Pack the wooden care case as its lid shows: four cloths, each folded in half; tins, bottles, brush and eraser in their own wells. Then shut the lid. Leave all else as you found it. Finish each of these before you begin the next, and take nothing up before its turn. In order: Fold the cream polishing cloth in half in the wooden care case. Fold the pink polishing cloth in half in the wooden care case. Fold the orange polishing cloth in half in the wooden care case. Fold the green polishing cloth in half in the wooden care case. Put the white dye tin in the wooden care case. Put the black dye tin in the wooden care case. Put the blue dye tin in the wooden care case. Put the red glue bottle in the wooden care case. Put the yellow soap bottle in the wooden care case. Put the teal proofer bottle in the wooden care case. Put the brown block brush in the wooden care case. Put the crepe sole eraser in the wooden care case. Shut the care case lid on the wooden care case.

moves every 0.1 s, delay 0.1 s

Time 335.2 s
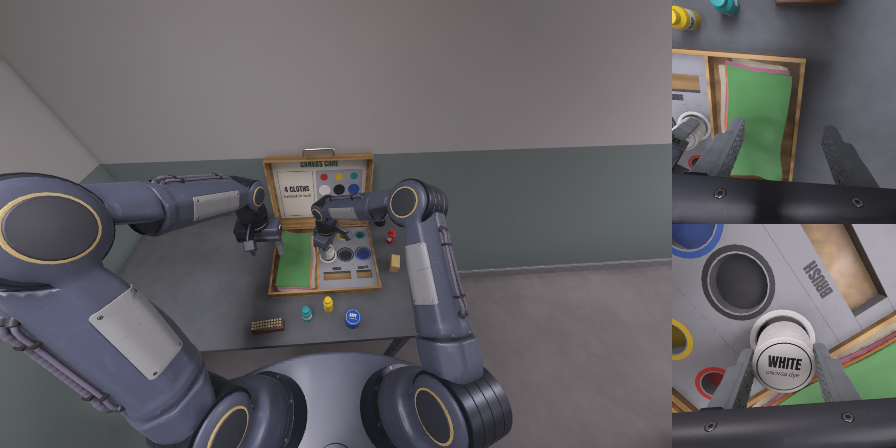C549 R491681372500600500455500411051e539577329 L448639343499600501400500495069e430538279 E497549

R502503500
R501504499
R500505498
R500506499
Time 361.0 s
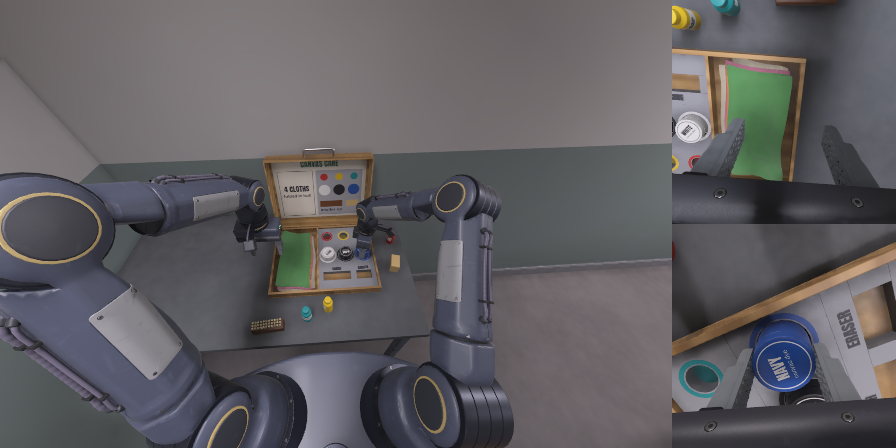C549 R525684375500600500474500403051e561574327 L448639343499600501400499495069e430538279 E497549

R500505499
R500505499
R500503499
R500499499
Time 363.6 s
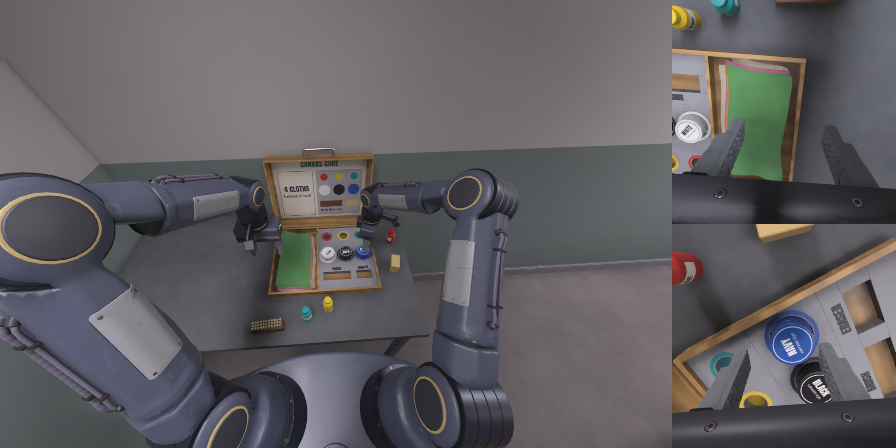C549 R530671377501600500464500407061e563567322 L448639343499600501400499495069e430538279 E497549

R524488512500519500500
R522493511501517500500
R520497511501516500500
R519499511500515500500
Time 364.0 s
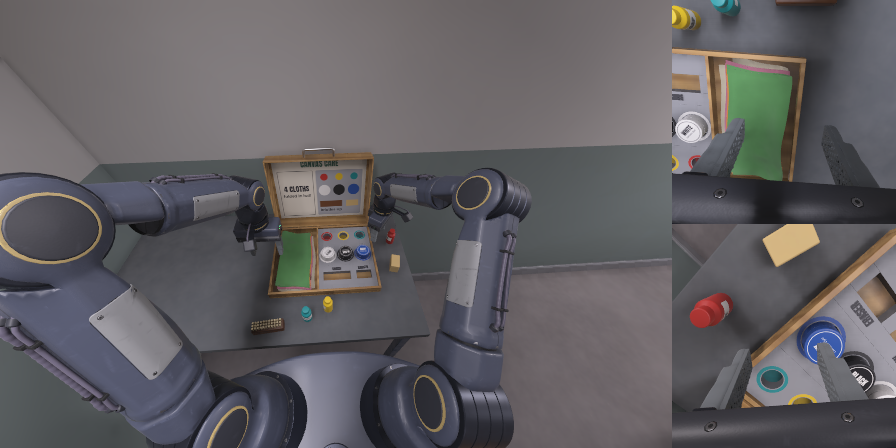C549 R539666382500600500441500419058e566566321 L448639343499600501400499495069e430538279 E497549

R519500511500515500500
R519500511500514500500
R519500512500515500497
R519501512500515499497
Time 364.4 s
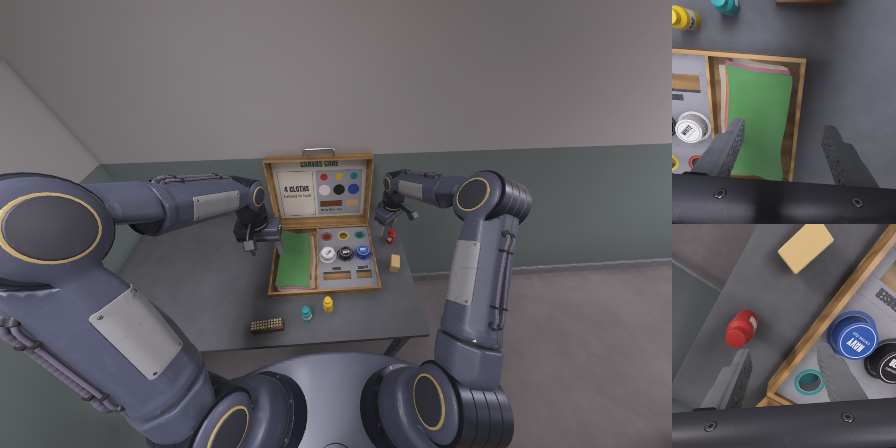C549 R547666387500600500425500434058e568568322 L448639343499600501400499495069e430538279 E497549

R518502512500514500500
R517503512501513500500
R516504511501512500500
R512503508500510500500
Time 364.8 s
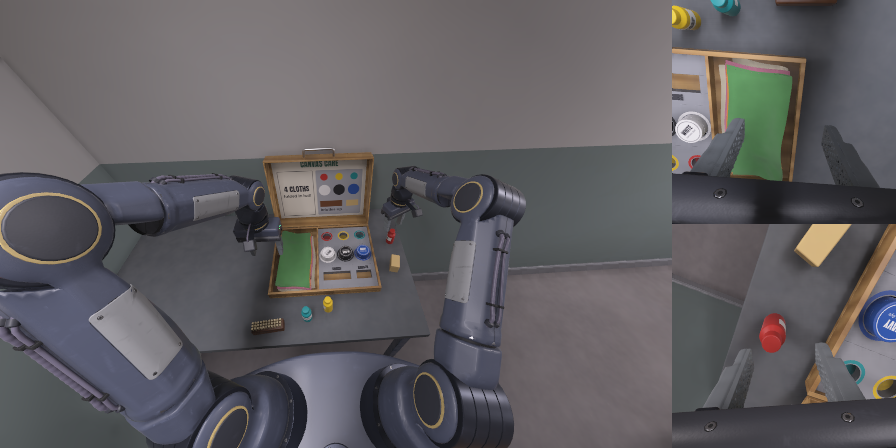C549 R555667392500600500413500451055e569572324 L448639343499600501400499495069e430538279 E497549

R508502506500507500500
R504501503
hold
hold
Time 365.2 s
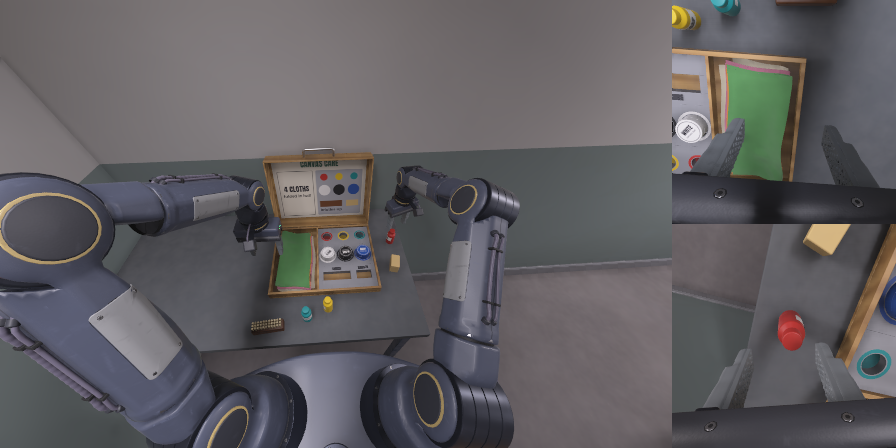C549 R559668395500600500408500460055e569575325 L448639343499600501400499495069e430537279 E497549

hold
R499501498500502500500
R498503498500503500500
R496506497500504500500
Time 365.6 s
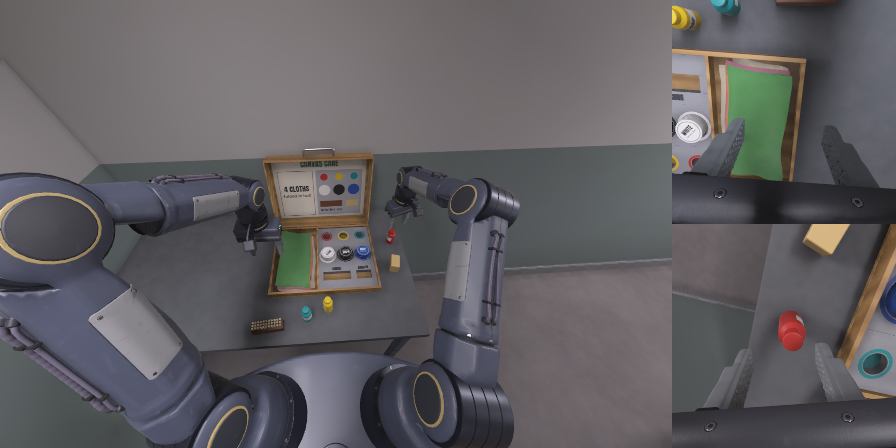C549 R559669395500600499408500462055e569575325 L448639343499600501400499495069e430537279 E497549

R495508497501505500497
R495511497501505500500
R496512497500504500500
R498514498
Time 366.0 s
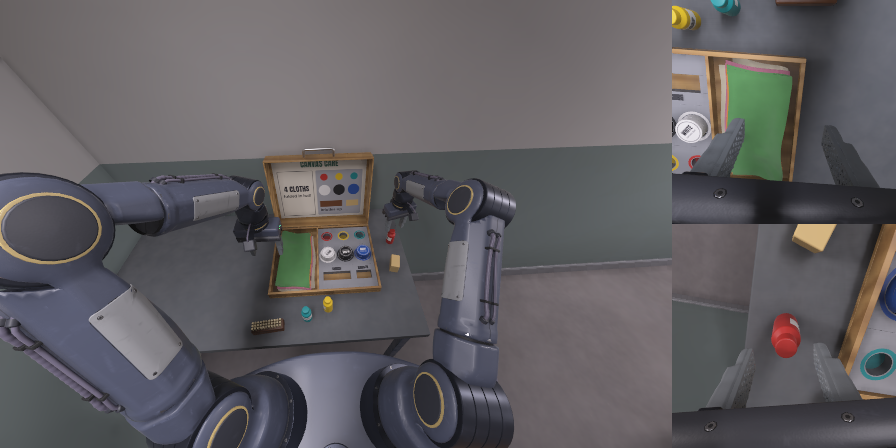C549 R557673394500600500405500468052e568576326 L448639343499600501400499495069e430538279 E497549

R499515499500501500497
R500516499
R500516499
R501516499
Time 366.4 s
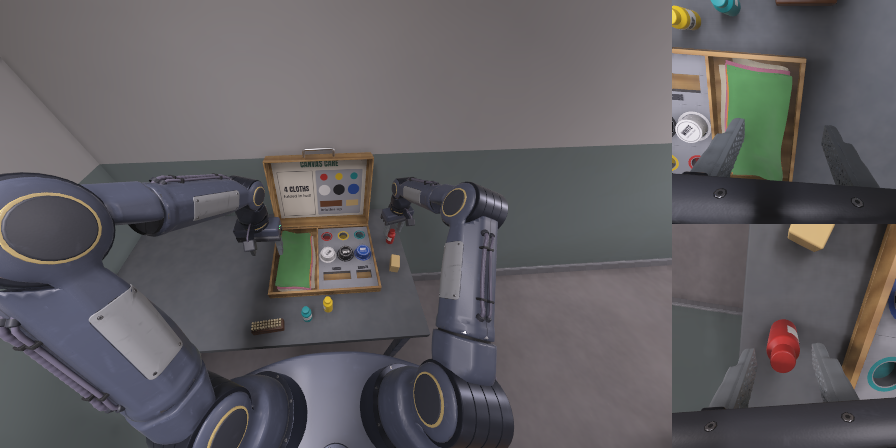C549 R556680394500600500405500469049e567579328 L448639343499600501400499495069e430538279 E497549

R500515499501500500497
R500512499
R500508499
R500504499
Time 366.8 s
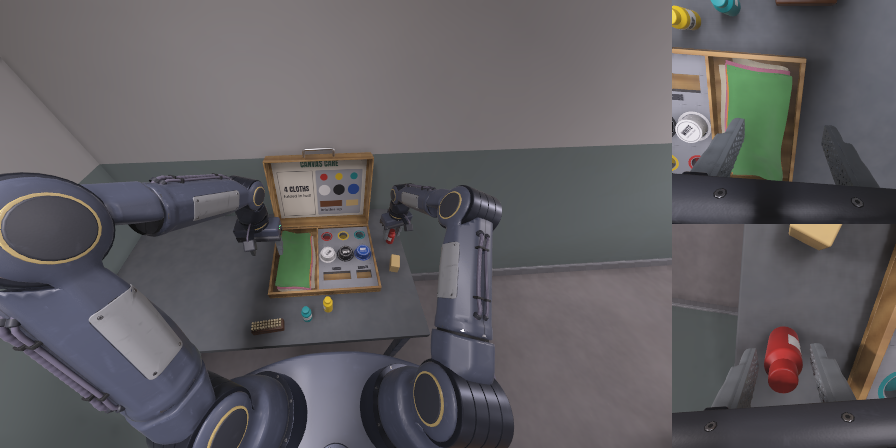C549 R556686394500600500405500469046e567583329 L448639343499600501400499495069e430537279 E497549

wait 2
R500499499
R500499499500500500496
hold
R500499499
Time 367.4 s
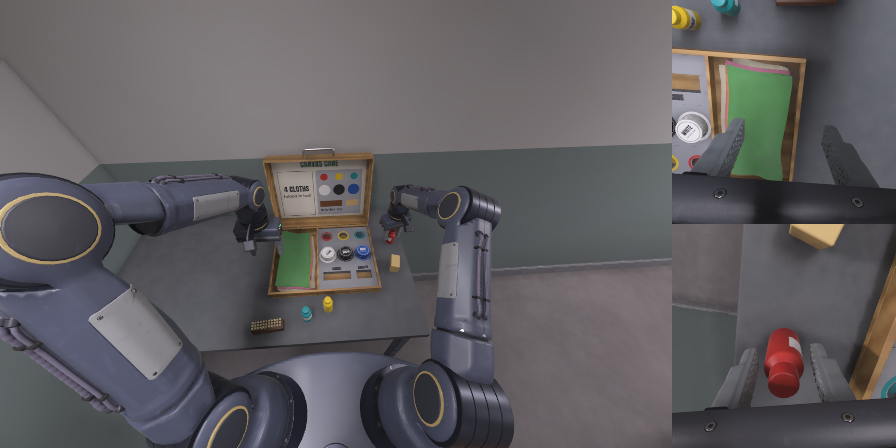C549 R556686394500600500405500469045e567583330 L448639343499600501400499495069e430537279 E497549

R500499499500500500496
hold
R500499499500500500496
hold
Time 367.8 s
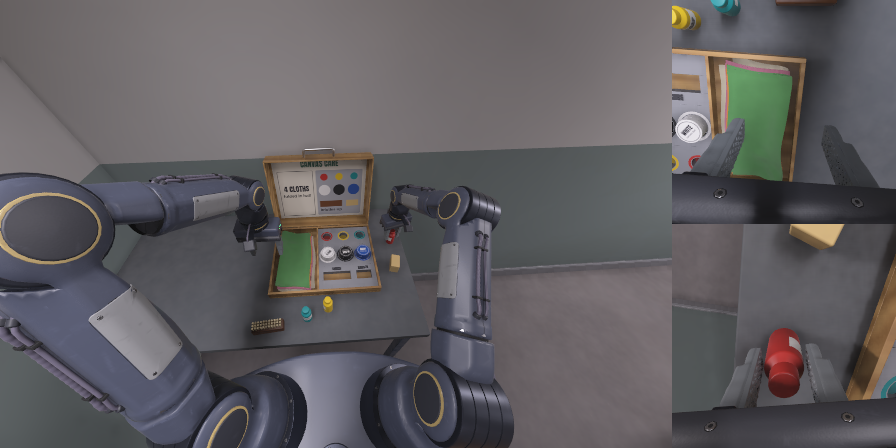C549 R557686394500600500405500469034e567583330 L448639343499600501400499495069e430537279 E497549

R500499499500500500496
hold
R500499499500500500496
hold
R500499499500500500496
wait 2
R500494499
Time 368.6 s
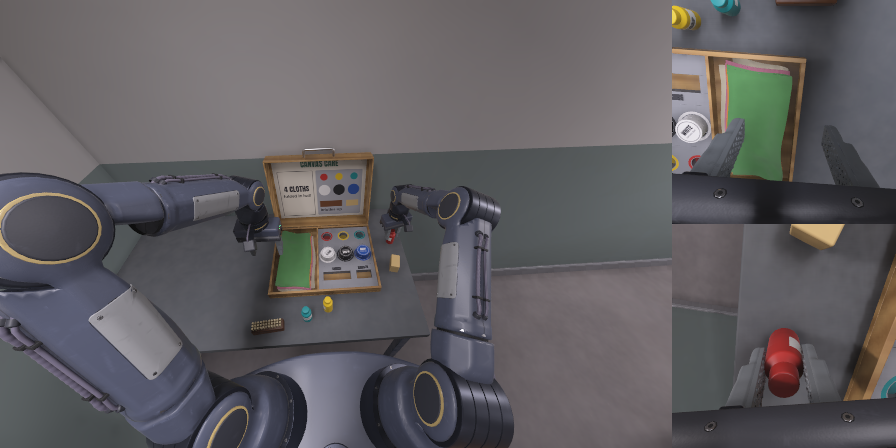C549 R557686394500600500405500469031e567584330 L448639343499600501400499495069e430537279 E497549

R499488499
R499481499
R499478500
R498476500
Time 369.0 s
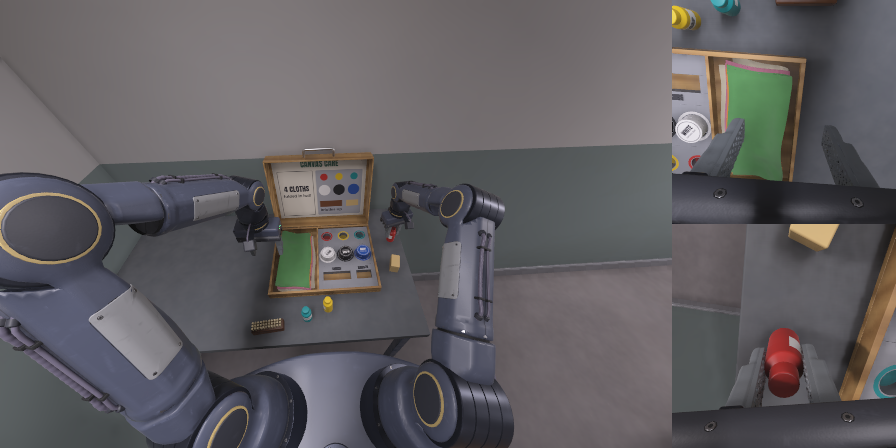C549 R556681394500600500405500469031e567581329 L448639343499600501400499495069e430537279 E497549

R495479500500499500500
R486481500
R475485501
R462488502
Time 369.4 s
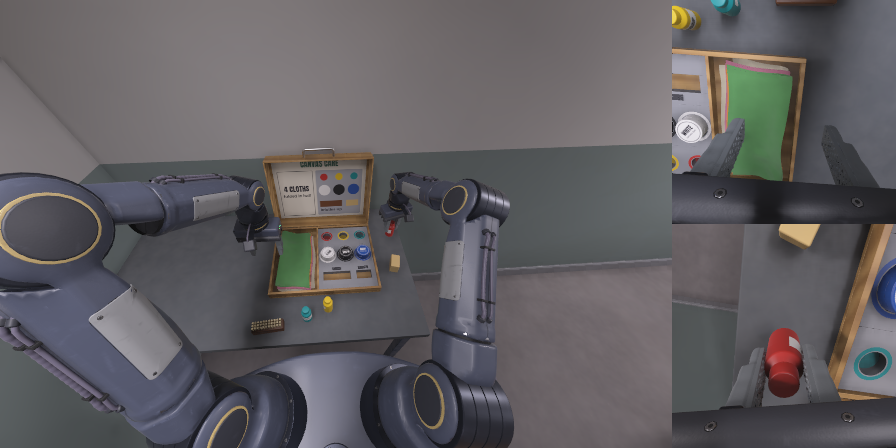C549 R552673395500600500405500468031e566577327 L448639343499600501400499495069e430538279 E497549

R454491501
R452494501
R454498500
R453500500e475509506
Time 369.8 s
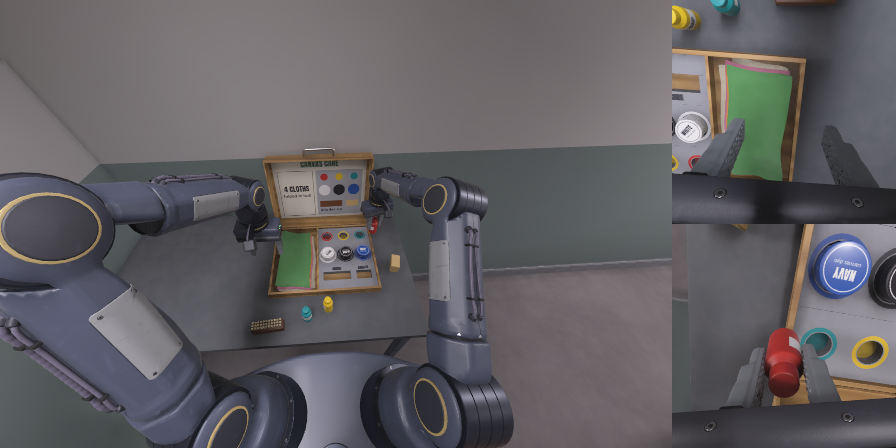C549 R534670396500600500405500468031e556576328 L448639343499600501400499495069e430538279 E497549

R450501499e473511506
R452500499e472511505
R451500498e469512505
R454501499e470513503
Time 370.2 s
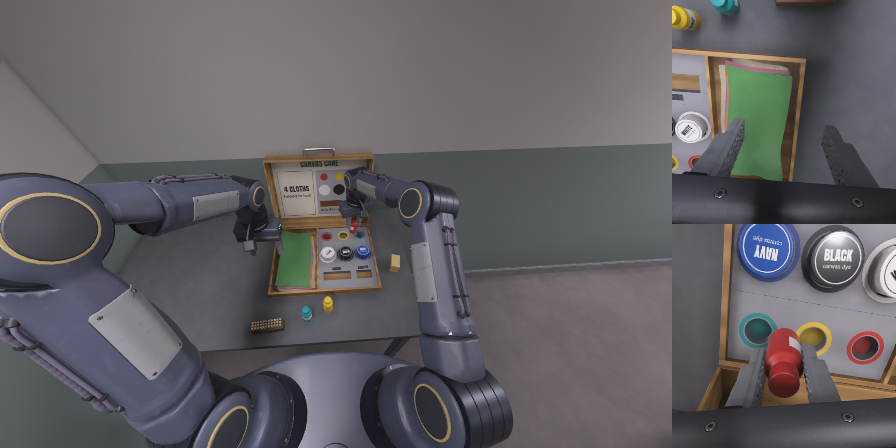C549 R514671396500600500405500468031e545579330 L448639343499600501400499495069e430538279 E497549

R459501499e472515503
R464501499e476515502
R471502498
R478505499
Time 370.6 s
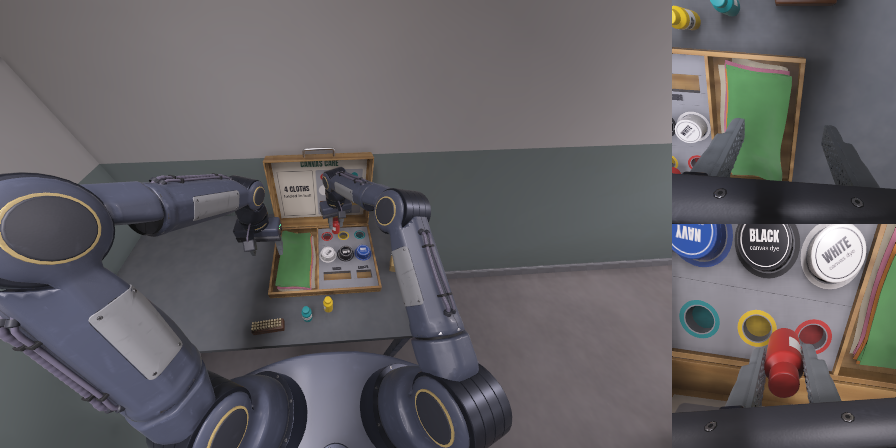C549 R497671396500600500405500468031e534584331 L448639342499600501400499495069e431537279 E497549

R484508500
R488511500
R491512499
R495510499
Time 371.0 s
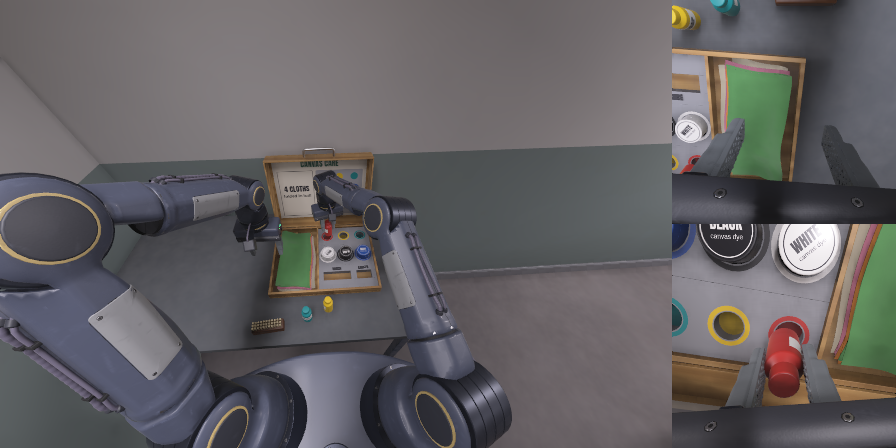C549 R490675396500600500405500468031e528590332 L448639343499600501400500495069e431537279 E497549

R498507499
R500503499
R501501499
hold
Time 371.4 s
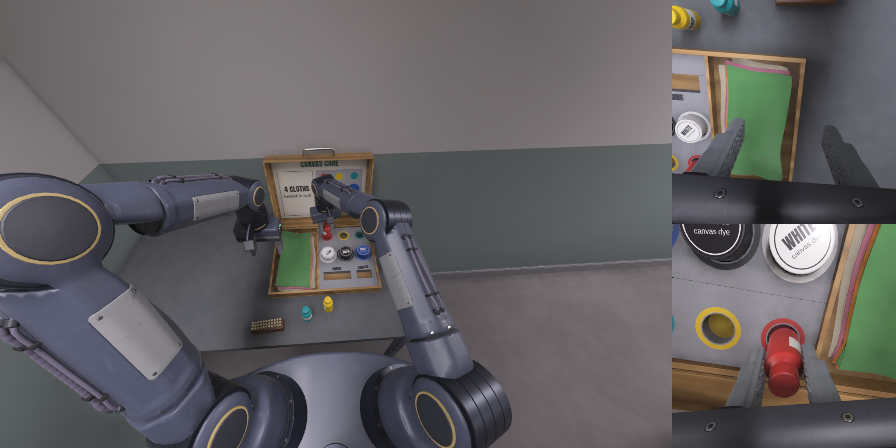C549 R489678396500600500405500468031e527592332 L448639343499600501400500495069e431537279 E497549

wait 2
R501501499
R502502498
R502503498
R501504499
R500505500
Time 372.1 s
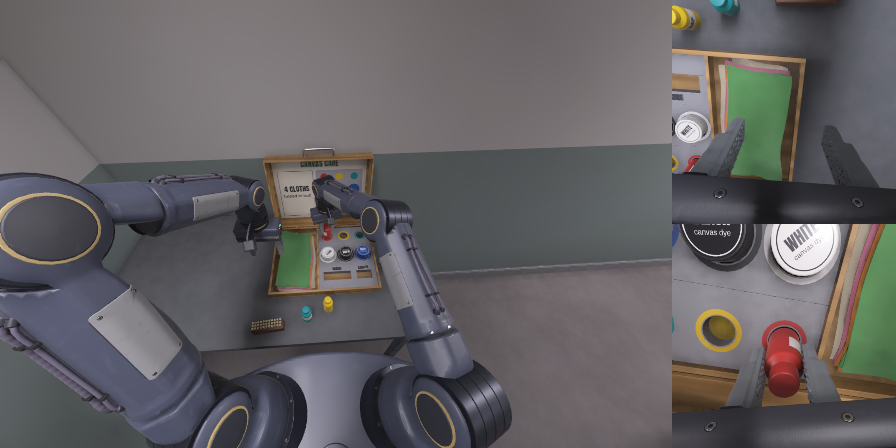C549 R490679395500600500405500468031e527592332 L448639343499600501400500495069e431537279 E497549

R501505499
R501504499
R501504499
R500505499
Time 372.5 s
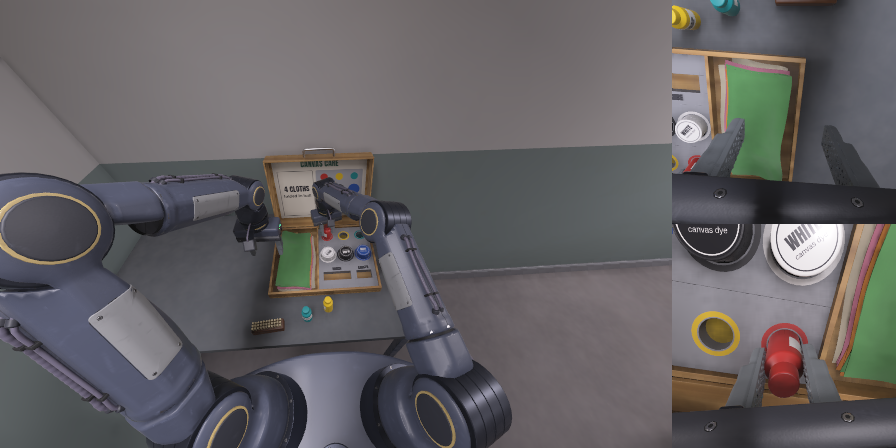C549 R490682396500600500405500468031e527594332 L448639343499600501400500495069e431537279 E497549

R500505499
R501505499
R501504499
R501503498
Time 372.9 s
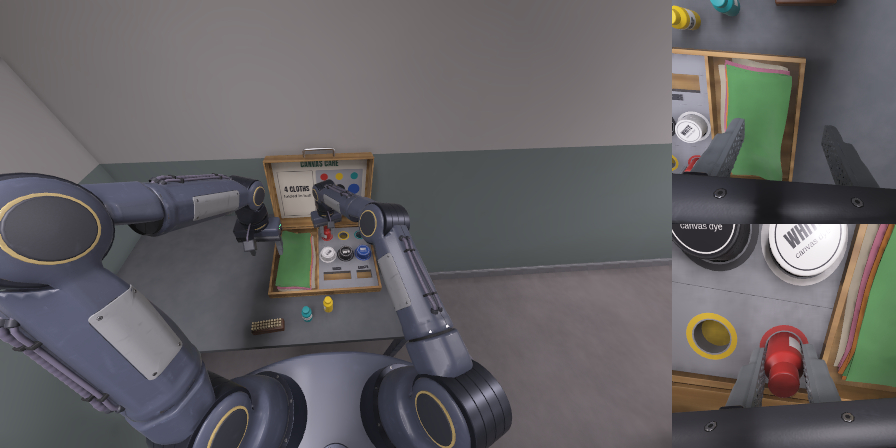C549 R490684396500600500405500468031e526596333 L448639343499600501400500495069e431537279 E497549

hold
R501499499
hold
hold
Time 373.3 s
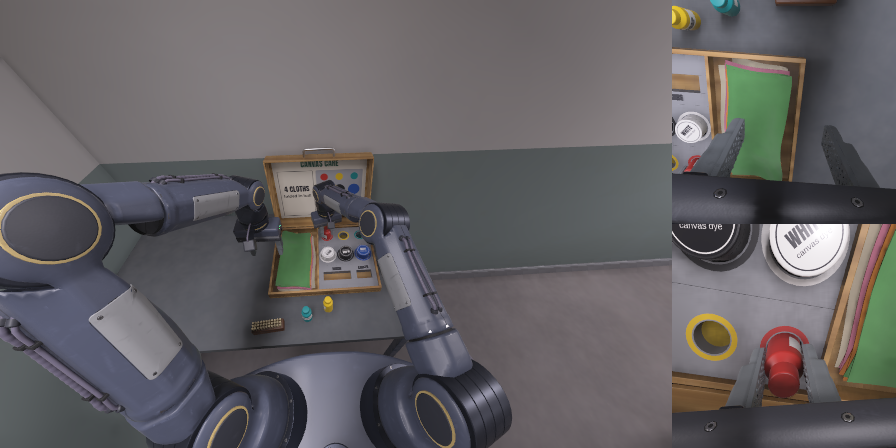C549 R490684396500600500405500468031e526596333 L448639343499600501400500495069e431538279 E497549

hold
hold
hold
R500499498500500500513
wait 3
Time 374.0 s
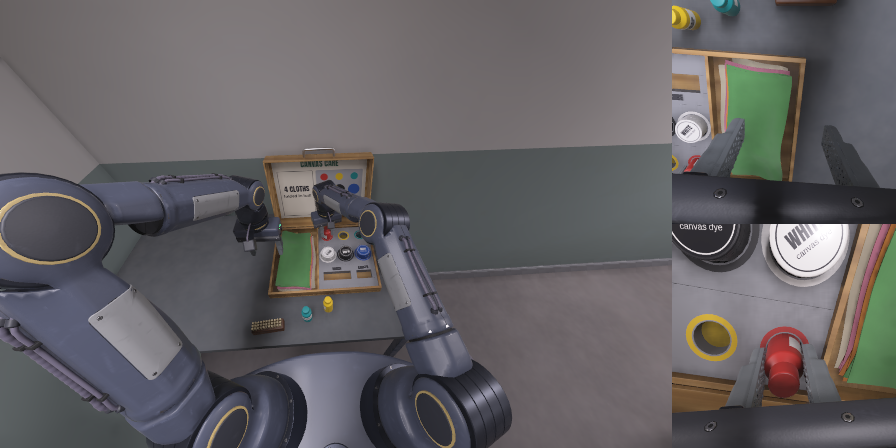C549 R490684396500600500405500468031e526596333 L448639343499600501400500495069e431537279 E497549

hold
hold
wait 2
R501495499
R500490499
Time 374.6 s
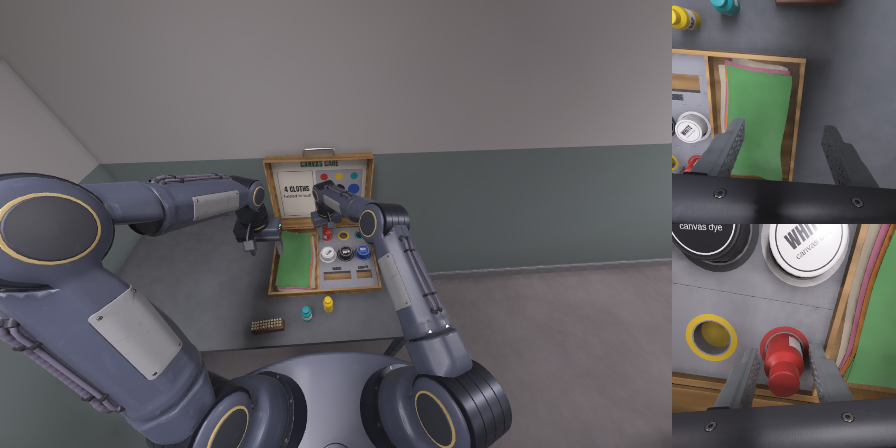C549 R490684396500600500405500468044e526596333 L448639343499600501400500495069e431537279 E497549

R500483499
R500480498
R501477499
R501477497500501500500
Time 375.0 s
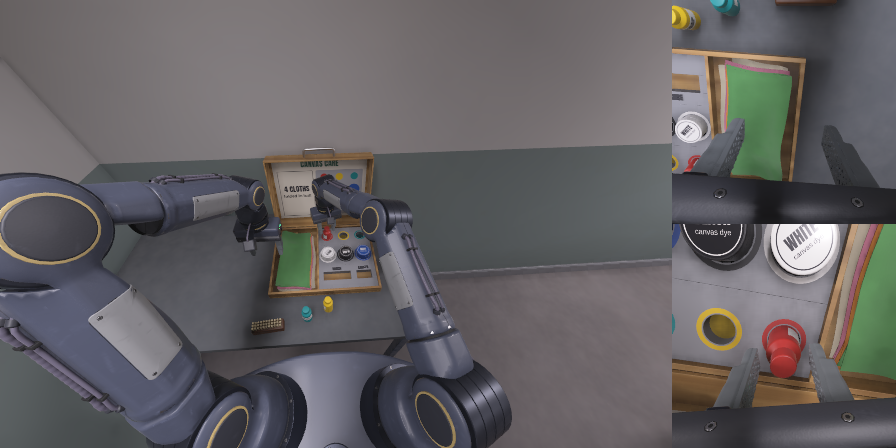C549 R489677396500600500405500468044e527592332 L448639343499600501400500495069e431537279 E497549

R501477493
R501478487500502500504
R501478475500503500500
R502480464500504500500
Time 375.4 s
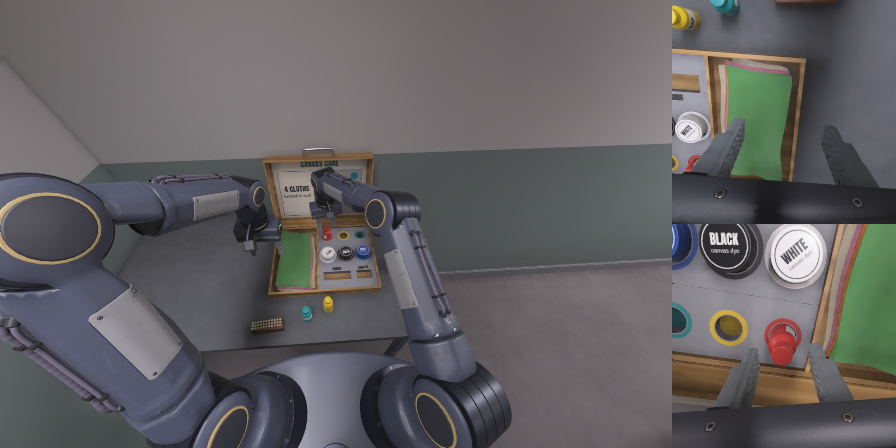C549 R490668392500600500404500471044e528584330 L448639342500600501400500495069e431537279 E497549

R502486459500505500500
R502493458500505500500
R502497456500505500500
R502498455500504500500
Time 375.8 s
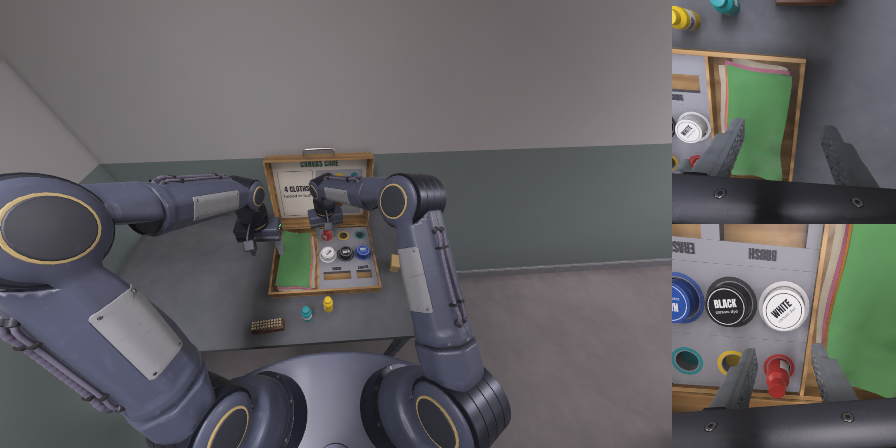C549 R490664375500600501403500477048e532568322 L448639343500600500400500495069e430537279 E497549

R502499453499504500500
R502499452499504500500
R502499451500505500500
R502499453500504500503
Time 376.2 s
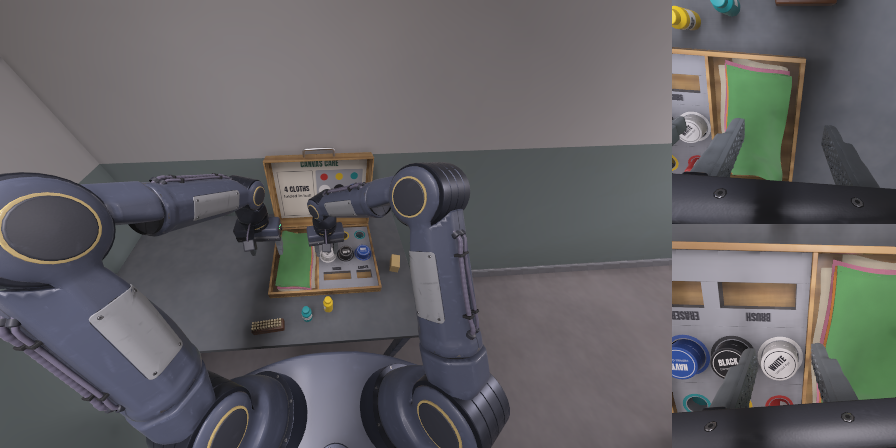C549 R491663356500600501401500483048e534557314 L448639343500600500400500495069e431538279 E497549

R502500454499504500500
R502500457499504500500
R502499462500504500500
R502500466500503500500
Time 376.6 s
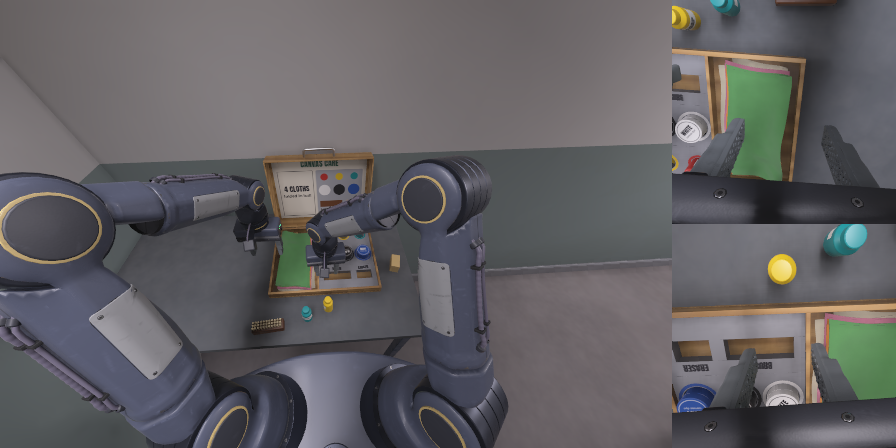C549 R491664338500600500401500489051e534549305 L448639343500600500400500495069e431538279 E497549

R501504471500502500500
R501508475500502500500
R501511480500502500500
R502513484
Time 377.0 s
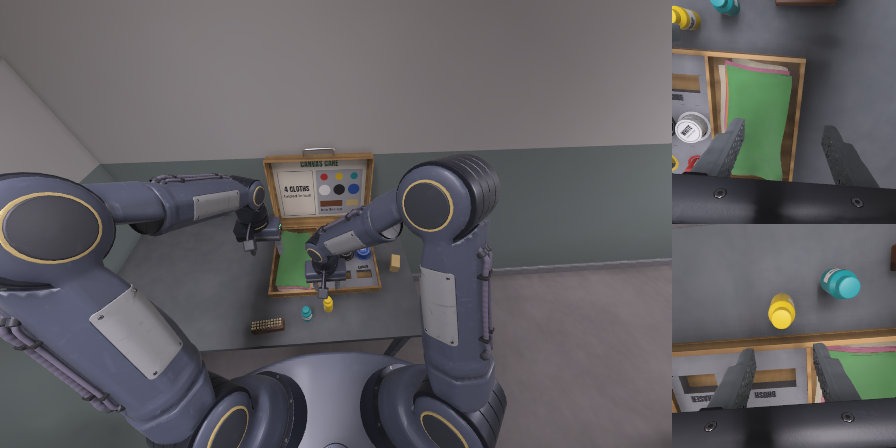C549 R492666326500600501400500493051e533545300 L448639343499600501400500495069e431538279 E497549

R502512488499501500500
R501508492
R500504495
hold
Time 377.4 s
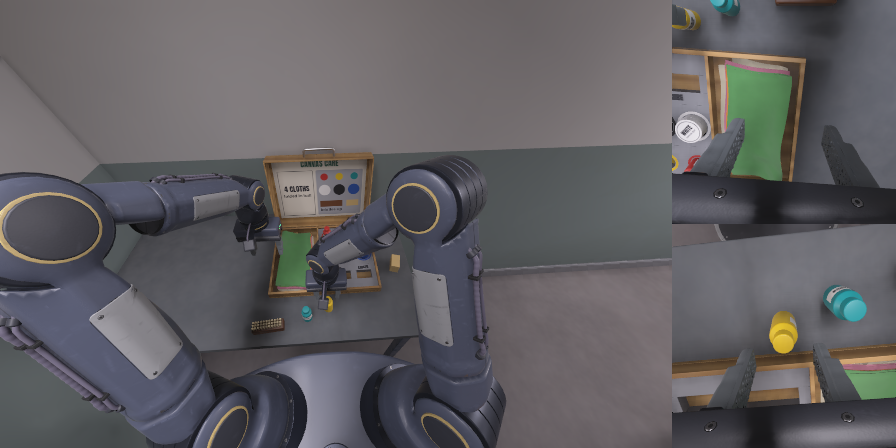C549 R492670322500600500400500494051e530546300 L448639343499600501400500495069e431538279 E497549

hold
hold
R501502500
R501506500
R501510499e496506507
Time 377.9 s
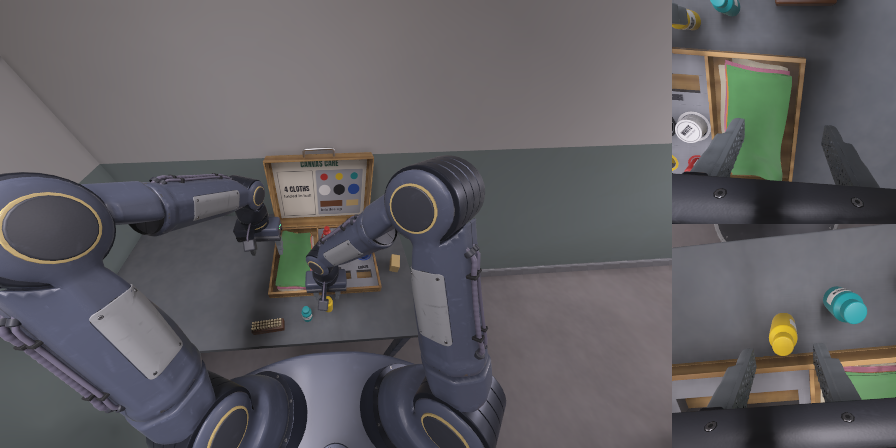C549 R492671322500600500400500494051e529547300 L448639343499600501400500495069e431538279 E497549

R500512499501500500497e494507508
R501515499e492509508
R501516499e490510508
R501517499e490510508
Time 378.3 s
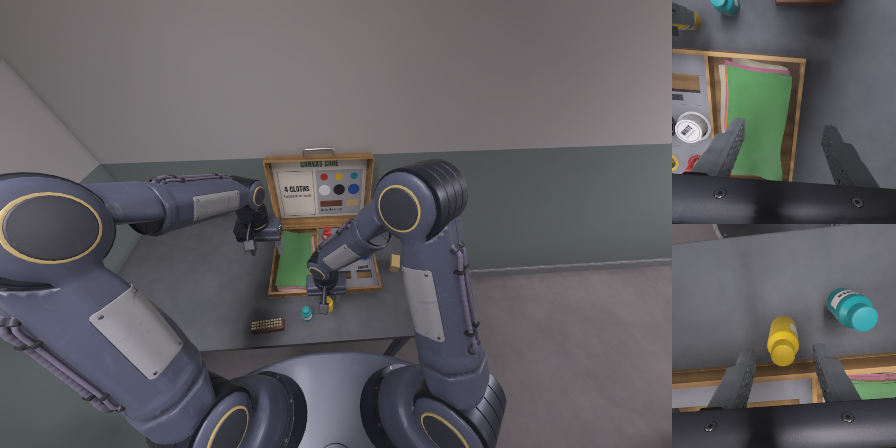C549 R492677322500600501400500494048e526549303 L448639343499600501400500495069e431537279 E497549

R501516500e489510508
R501515500
R501513499
R501510499
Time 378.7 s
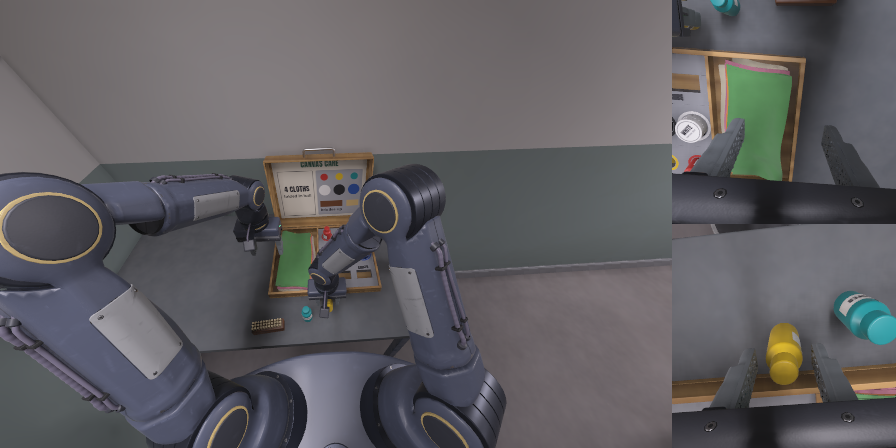C549 R492684322500600501400500494048e522554306 L448639343499600501400500495069e431538279 E497549

R501507499
R500504500
hold
hold
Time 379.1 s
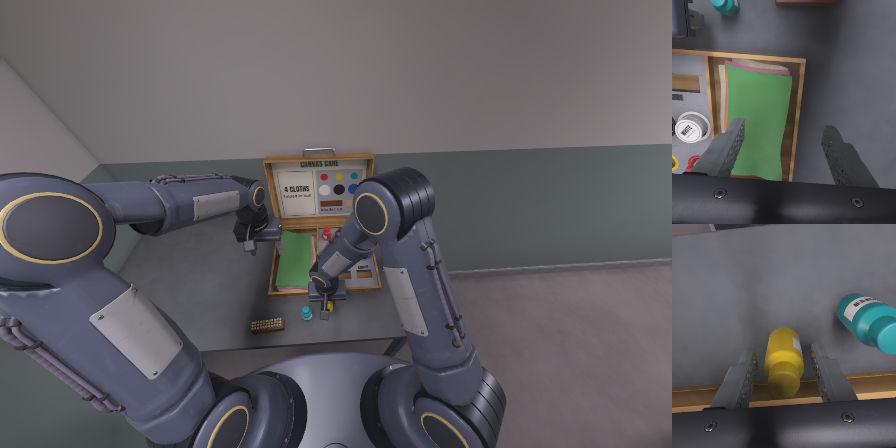C549 R492687322500600501400500494048e520556307 L448639343499600501400500495069e431538279 E497549

R501499499
hold
hold
R501499499500500500496
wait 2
R501500499500500500496
hold
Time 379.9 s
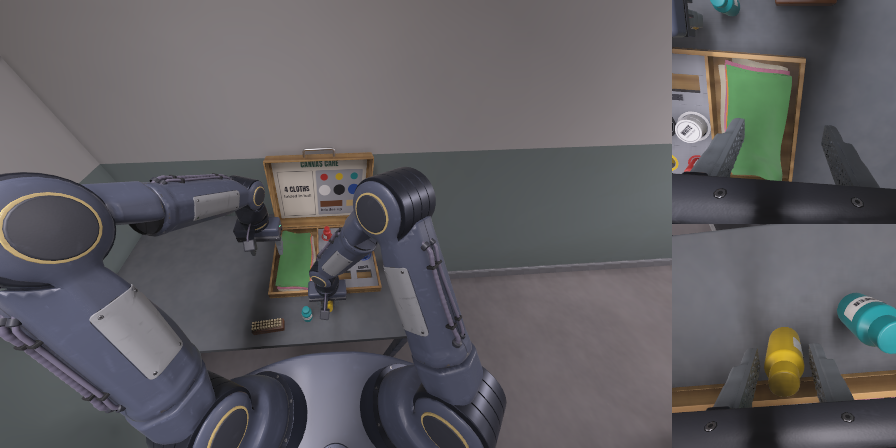C549 R492686322500600501400500494044e520556307 L448639343499600501400500495069e431538279 E497549

R500500499500500500496
hold
R500499499500500500496
hold
